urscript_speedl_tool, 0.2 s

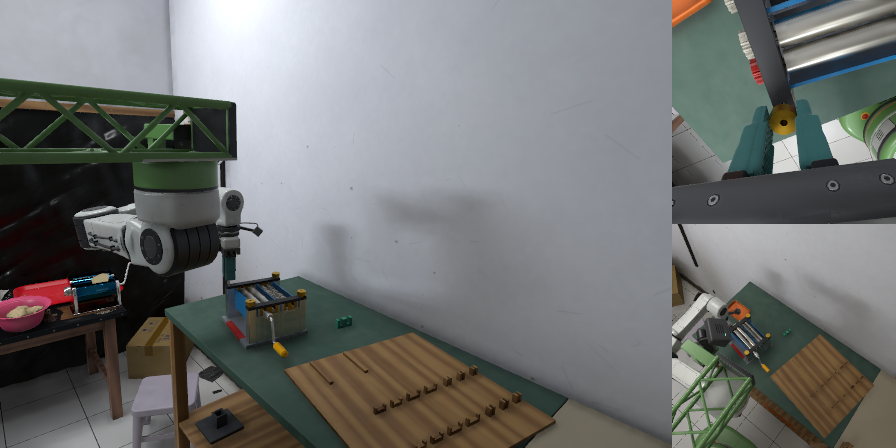R -307 416 1164, 0 100 0, 45 0 -89, 24. Base. Camera 569, 1 21 98, 100 -4 0

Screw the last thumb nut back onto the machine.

speedl(in_tool([-0.003, -0.003, 0.042, 0.00, 0.00, 0.00]), a=5)
rq_move(255)
set_base([0.000, 0.000, 0.00])
